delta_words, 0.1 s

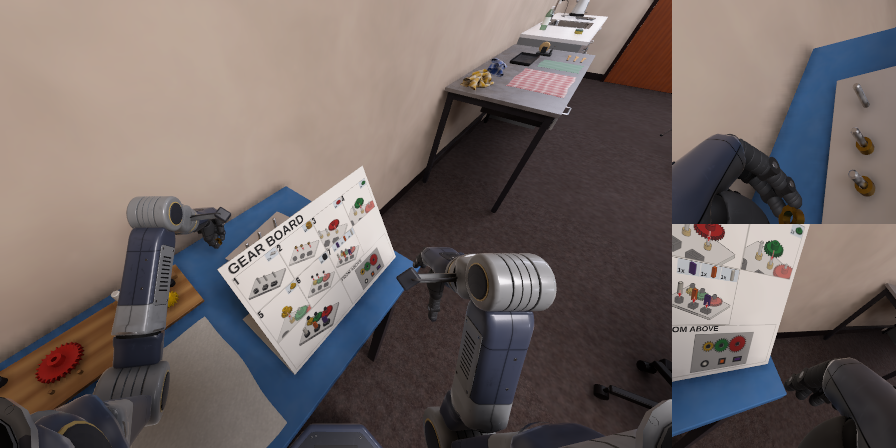R 183 467 272, 0 100 0, 0 0 100, 96, tips 15 -12 123, 21 106 124, 4 106 125, -13 107 122, -28 104 102. L -322 531 455, 0 100 0, 9 0 -100, 11, tips 14 -31 124, 24 -56 125, 6 -58 125, -10 -43 56, -22 -42 51. Base. Head 0 46. Camera 1477, 0 72 70, 100 0 0

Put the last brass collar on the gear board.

R right 0 L right 3 away 4 cw 1 close 11t500486496i499507497m500507497r500501501l500500500 B500500500
